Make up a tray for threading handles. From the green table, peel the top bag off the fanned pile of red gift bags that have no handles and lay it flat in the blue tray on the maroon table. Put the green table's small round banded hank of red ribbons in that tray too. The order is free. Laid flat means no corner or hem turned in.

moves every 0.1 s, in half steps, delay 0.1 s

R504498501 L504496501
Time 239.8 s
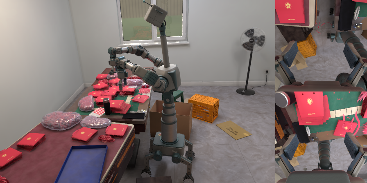C523 R437660744500600500528500596096e501620791 L462658645500600500526500597096e517621590

B500498504
B500494515
R503496503 B499489529
R505496505 L505496505 B499483542
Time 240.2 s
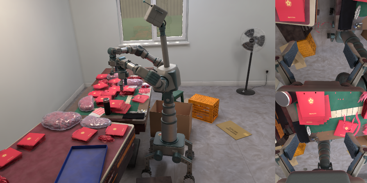C523 R436660739500600501523499597096e498620791 L466658642501600500522500598096e523621590

B499478553
B499475562
B499473569
B499472571
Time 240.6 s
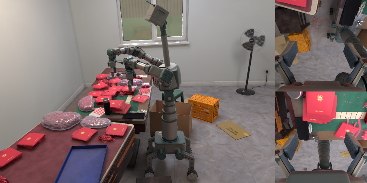C523 R437660727500600500505500600096e488619788 L483658637500600500503500600096e549620595

B499471572
B500472570
B500475563
B499479554
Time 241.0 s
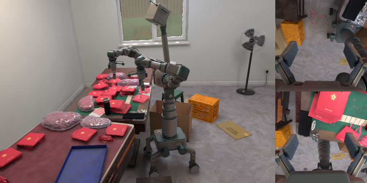C523 R439660712500600500484500599096e477620782 L504658634500600500483500598096e577621606

B499483543
B499488531
B500494517
hold
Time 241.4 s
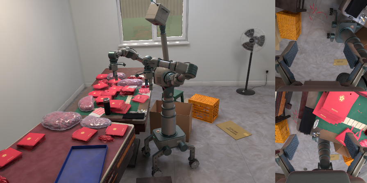C523 R442660705500600500474500597096e472620777 L514658633500600500473500596096e590622613

hold
hold
hold
hold
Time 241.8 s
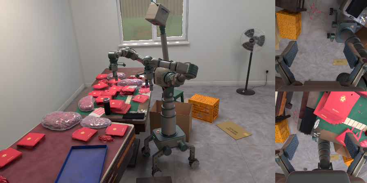C523 R442660704500600501474499597096e472620777 L514658632500600501473500596096e589622613

hold
hold
hold
hold
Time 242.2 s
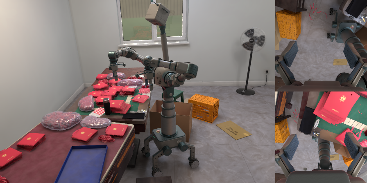C523 R442660704500600500474500597096e472620778 L514658633500600500473500596096e589621613

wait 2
L503500497501494502500
L506506485505486505500
L508514475509478506500
L510522467512470509500
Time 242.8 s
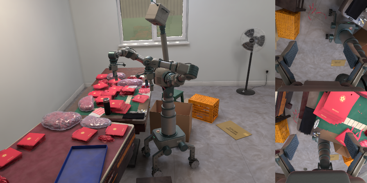C523 R442660704500600500474500597096e472620778 L514660630498600503466496594096e592627610

L507532465514464510500
L499542469518460509500
L489552477521458507500
L476560488523460506500
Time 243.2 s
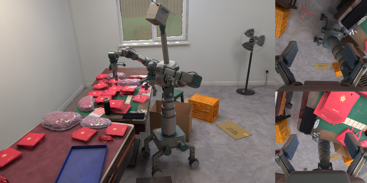C523 R442660704500600500474500597096e472620778 L515668623488598514442481579096e595646603

L462562505524464504500e468608471
L449560524522468501500e446610476
L438554542521474499500e424600481
L430546557517478498500e412588490
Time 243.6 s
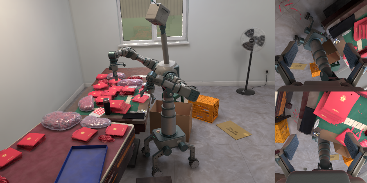C523 R442660704500600500474499597096e472619778 L505683624481594528424468556096e584668598

L420530573513482497500e396570497
L424518580509488498500e400548504
L435508579504492499500e407530510
L447502573502492499500e419518513
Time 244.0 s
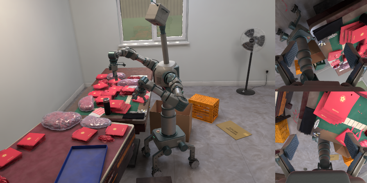C523 R442660704500600500474499597096e472620778 L488690639480592534417465544096e562680599

L457498566500494500500e428508515
L469496550e445502513
L481496534500498500500e465500510
L491496518500498500500
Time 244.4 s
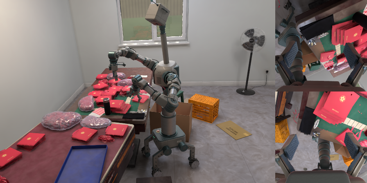C523 R442660704500600500474500597096e472619778 L478690652480592533415467542096e549680601

hold
hold
hold
hold
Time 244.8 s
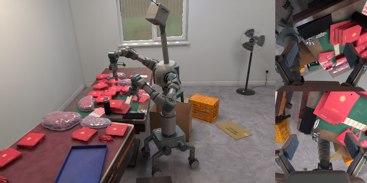C523 R442660704500600500474499597096e472619778 L478690653479592532415467541096e548680602

hold
hold
L503494505
L503492505
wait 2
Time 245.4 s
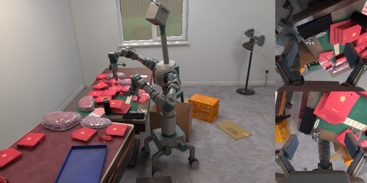C523 R442660704500600500474499597096e472619778 L478689653479592533415466541096e548680602

hold
R495512546500508502500 L497500522498498501460
R487526587501516502500 L489504543497496503460
R482530607500520502500 L485504554495494503460
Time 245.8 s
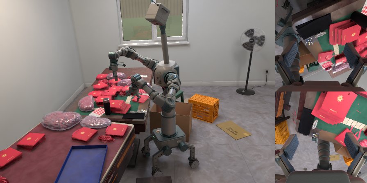C523 R440663713498600501480499598096e470619787 L477690657478592531415466540089e545681603

R482530607500520502500e494506589 L485504552496494501460
R485530603501518502500 L486506548498494501463
R486528599501518502500 L488506547497494503500
R486528598501518502500 L488506547497494503500
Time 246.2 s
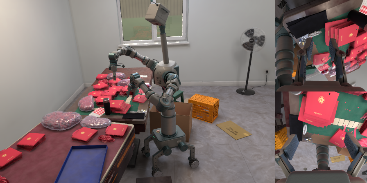C523 R436671735496600501494499600096e470621809 L473692668475593527414466537036e536682607

R486530599501520502500e510516577 L487506546497494503500
R483530601501520502500e515516574 L487504546499494504500
R483530601503518503500 L486504548497494503500
R483530601503518503500 L486506548498494501500
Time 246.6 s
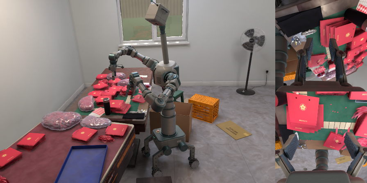C523 R432678757495600502509498600096e473625827 L469694678472593524413465534036e527684611

R483530601501520502500 L486506548498494501500
R485530601501520502500e523528565 L488506547497494503500
R485532601501518502500e526528562 L488506547497494503500
R486530598501518504500e525530556 L488506547497494503500
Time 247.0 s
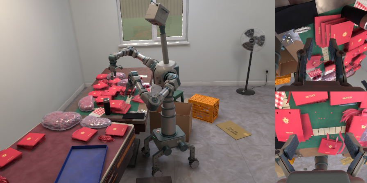C523 R428686779493600504523498597096e478632843 L466696688470593520412465530036e519684618

R484528597503520505500 L487504546497494503500
R484528597503520503500 L487504544
R486530599503518503500 L487506544498496501500
R486530598503518503500 L487506544497494503500
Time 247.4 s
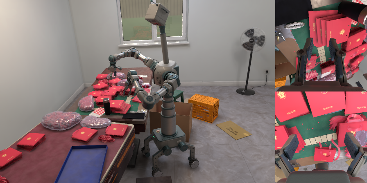C523 R424693801491599506537498593096e485640855 L462698698468593517411464528036e510684626

R486530598501520502500 L487506544497494503500
R484528597501520504500 L487506542499494504500
R484528597503518505500 L487508542499492504500
R487528596503518503500 L487510542497492503500e472496538
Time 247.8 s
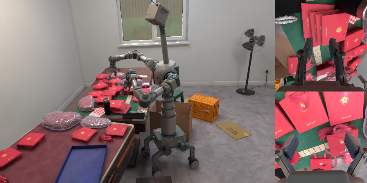C523 R420700823490599507551499586096e492649864 L459700708465593513410462524036e503685634

R487530596503518503500 L487512542497494503500e474494539
R485530595503518505500e516536518 L488514540497494503500
R485528595503520505500 L488516538497492503500
R486530598501520504500 L487522536
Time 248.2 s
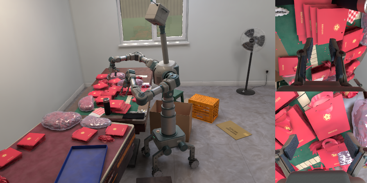C523 R416708845490599510562499578096e497656868 L455704718462592508410461520036e498684643

R484530597501520504500 L488528532
R485532593503522505500 L491536520
R485538587503522505500 L494540509
R485556568 L496544501
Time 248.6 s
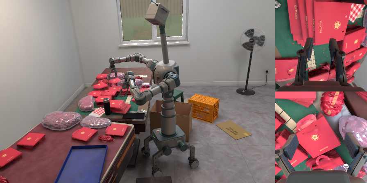C523 R412717866489599512574500567096e498660870 L452712723462592508410461519036e497688647

R488566547 L496542499
R495544521 L498524500
R499512504501500502500
R501494496 L503496497
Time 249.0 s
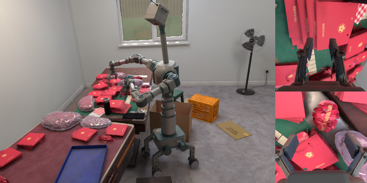C523 R410727873489599513575500566096e497662869 L451719723462592508410461519036e498692647

hold
hold
hold
R503494497
R503492495 L503498497
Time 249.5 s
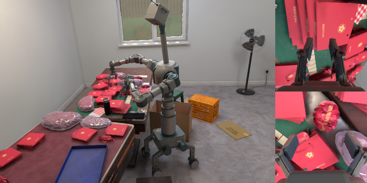C523 R410727873488598513575500566096e497662869 L451719723462592508410461519036e498692647

hold
hold
L502496499
hold
R503504503500502500500 L500504498
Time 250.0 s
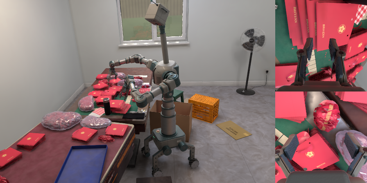C523 R410727872488598513575500566096e497662869 L451719723462592508410461519036e498692646

R504530517500504500500 L492526500
R505556530500504500500 L483544502
R502566527 L483548504e502518507
R500560518500502500500 L485544502
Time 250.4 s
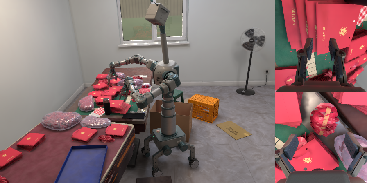C523 R410736877489599513577500564096e495664868 L449726723462592508410461519036e499696647

R500550510 L487534501
R499540506 L490524500
R500530502 L494520500
R501520502501500502500 L496514501
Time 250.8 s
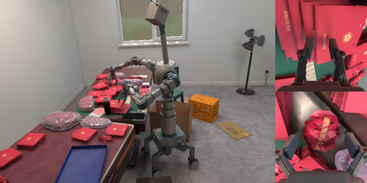C523 R409747879490599513577500563096e491667865 L445734724462592508410461519036e500699648

R502508499 L500506500
hold
hold
hold
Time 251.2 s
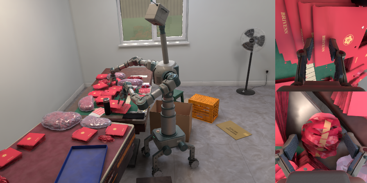C523 R409750880489598513577500563096e491668865 L445735724462592508410461519036e500699648

R502496499
R502496499500500500460 L502496499500500500464
R502494499500500500460
R502492499500500500460
R502490499500500500460
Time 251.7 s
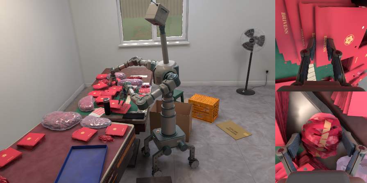C523 R409749880489598513577500563074e491668865 L445735724462592508410461519009e500699648

R503492497500500500490
R501498496500500500490 L500500500
R500498498500500502490
R504492499500500502490 L508482502501500502500
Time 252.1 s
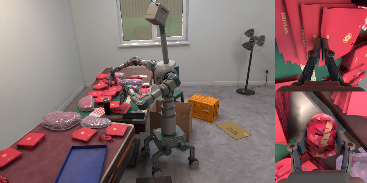C523 R409748880490599514577499564053e491667865 L445735724462592508410461519002e500699648

R503492497499500504490 L517458506500500506500
R500494498500500502490 L520442509503500513500
R502490500500502502490 L522434510505500520500e496478493
R503470497500502502490 L525424508506500526500e495474488
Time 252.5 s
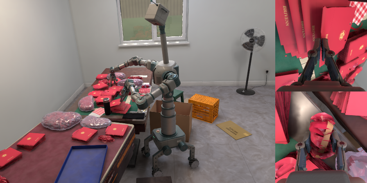C523 R409747880490599513577499563039e491667865 L448724726453588510414452518002e499696647

R505444497500500502490 L525414506507500531500e494474490
R505422495499500504490 L523404506507500531500e493472494
R506408491500500502490 L520396503507500529500e490464498
R509402490 L515394498505500528500e490460498
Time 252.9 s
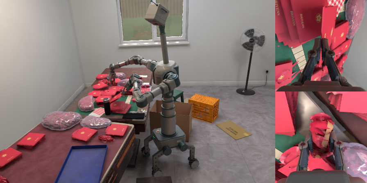C523 R409732879489599513577500564023e495664868 L453704728434574514427433516002e498689644

R509396488 L511396490505500528500e493460494
R507396473500498502500 L509416465505498522500e507468473
R507404454500494502500 L505444431503496513500e528482445
R502418433501488504500 L500468407502494507500e547494427
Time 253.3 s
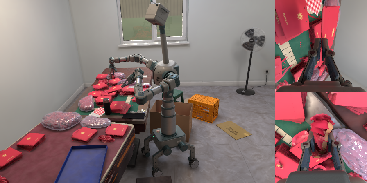C523 R411711874489598513576500565022e498660870 L454686720423562515439422513002e500682637

R496436415503480505500 L497486396501494502500e558502424
R495452404505474505500 L497496394500492500500e564506425
R494462400503474505500 L497498396500492500500e569504430
R493464397500474506500 L496496398500494502500e576500434
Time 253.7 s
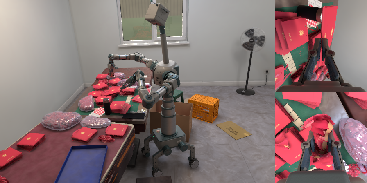C523 R410700854483598514563500578022e496656868 L454685697422562512439421509002e516683620

R494466398500474506500 L497496396498494501500
R494466398502476507500 L497494396498492500500
R494468400502476507500 L497496396500492500500
R493466397500474506500e468472470 L497496396500492500500
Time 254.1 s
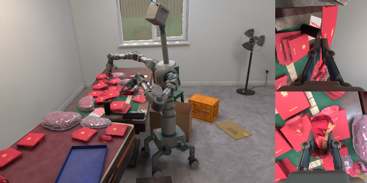C523 R408693831476596512547500588022e490652863 L453684674422562507439421506002e534682607

R494466398501474504500e467468465 L499496397500494500500
R494466400500476506500e465468460 L499496397500494502500
R494466400500476506500 L497496396500492502500
R497474429501482504500 L497496396500492500500
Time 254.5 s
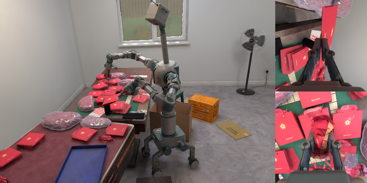C523 R406687809471595509529500596022e483645855 L452684651421562503438421503002e551680601

R501488471 L497494396500492500500e557482485
L498494399500492502500e554482489
L498494401500494502500e545486493
R501498504498500501500 L496496398500494500500
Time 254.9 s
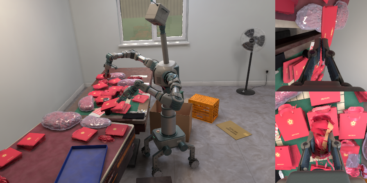C523 R406685805471595509526499596022e482644853 L451684628421561500439421500002e564676598

R501498502 L497496396500492500500
R502496500497500503500 L496494398500492502500
L497494396500492502500
L496494398500492500500
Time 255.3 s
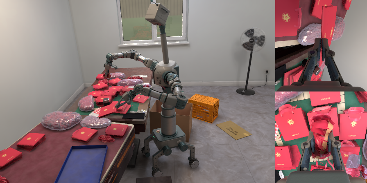C523 R406685805470595508526500597022e482644854 L450683605421561496439421497002e569674598

L497496396498492500500
L496496398498492500500
L496494398500492502500
L498494399500492502500
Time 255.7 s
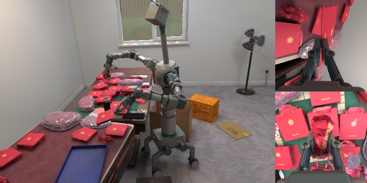C523 R406685805470595508526500597022e482644854 L449683582422562492439421494002e568675598

L498494401498492500500e468500502
R501498502 L499494430498494500500
hold
L500496500
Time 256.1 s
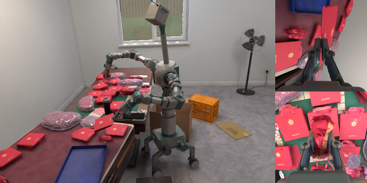C523 R406685805470595508526500597022e482644854 L449683567422562489439421492002e564674598

hold
hold
hold
hold
R503498505 L502494507
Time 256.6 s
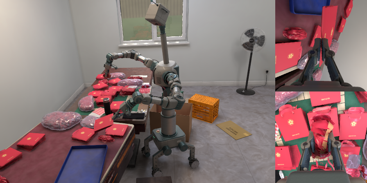C523 R406685805470595508526500597022e482644854 L449683567422562489439421492002e564674598

R502500507
L501494504
hold
hold
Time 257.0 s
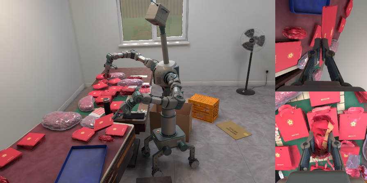C523 R406686806470595508526500597022e482645854 L449683567422562489439421492002e563674598

R501496502
hold
hold
hold
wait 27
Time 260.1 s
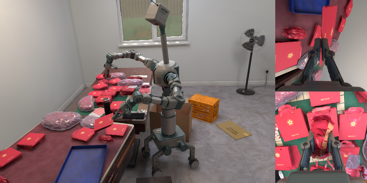C523 R406686806470595508526500597022e482644854 L449683567422562489439421492002e563674598

hold
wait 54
B501503499
B504511497
B508522495
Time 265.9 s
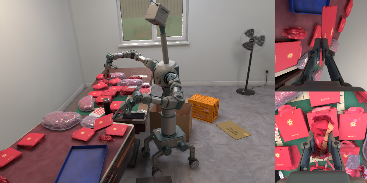C523 R406686806470595508526500596022e483644853 L448682567422562489439421492002e563674596

B511533493
B515542491
B518550489
B520556487
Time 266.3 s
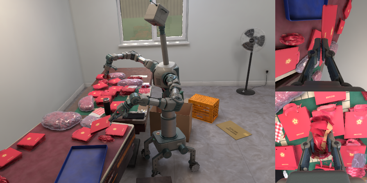C523 R406686794470595508529501596022e484644836 L443682554422562491439421494002e557675578

B521559486
B522559486
B522559486
B521557487
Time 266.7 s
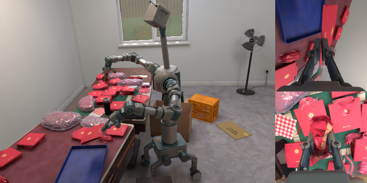C523 R406685771470595510533500595022e486644811 L433683530422562494438421496002e548674550

B519554488
B517548489
B515541490
B512532492
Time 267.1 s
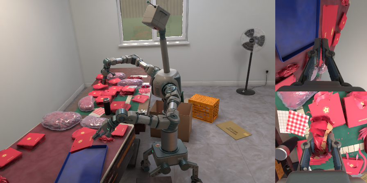C523 R405685752471595512536500593022e486645792 L423683511421562498438421498002e539674528

B507522495
B503511498
hold
hold
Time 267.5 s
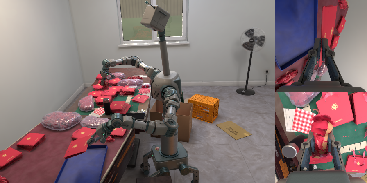C523 R405685746471595512537500593022e487645786 L419683504421562499438421499002e537674522

hold
hold
hold
hold
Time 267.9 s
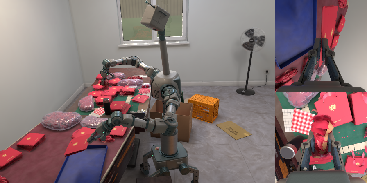C523 R405686748471595511537500593022e487645786 L419682506421562498438421499002e537674522

hold
hold
hold
hold
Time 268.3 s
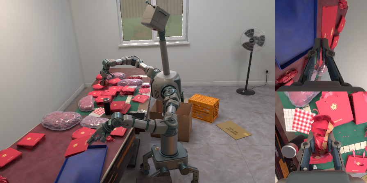C523 R405686746471595512537500593022e486644786 L419683505421562498438421499002e537674522

hold
hold
hold
hold
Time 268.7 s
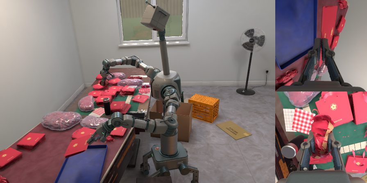C523 R405686747471595512537500593022e486644786 L419683505421562498438421499002e537674522

hold
hold
hold
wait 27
L493540502500498502500
